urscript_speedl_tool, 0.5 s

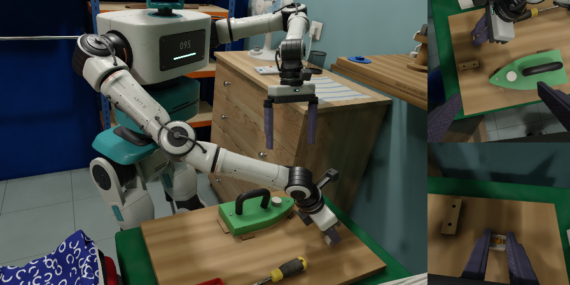R 378 644 666, 57 80 19, 32 0 -95, 25. L 256 442 824, 10 95 -29, -94 0 -33, 128. Base. Camera 1395, 3 49 87, 100 -7 0

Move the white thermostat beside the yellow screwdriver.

speedl(in_tool([0.011, -0.002, -0.050, 0.06, 0.00, -0.08]), a=5) # right
rq_move(254) # right
speedl(in_tool([0.000, 0.000, 0.000, 0.00, 0.00, 0.00]), a=5) # left
rq_move(0) # left
set_base([0.000, 0.000, 0.000])
